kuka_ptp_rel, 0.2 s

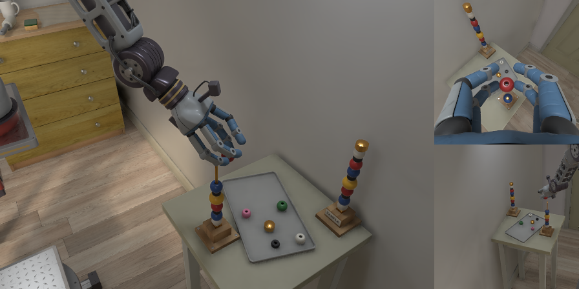R joints 49 31 119 -3 -16 93, 626 -494 298, 49 -54 -69, -74 -67 -1, 23, tips 18 -20 146, 18 20 147, -18 20 147, -18 -21 147. Torso joints 552. Camera 297 -957 761, 42 66 -62, 84 -54 0

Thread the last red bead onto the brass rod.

PTP_REL {A1 0.07, A2 -0.12, A3 0.30, A4 -0.06, A5 -0.18, A6 0.01}
GRIP(23.8)
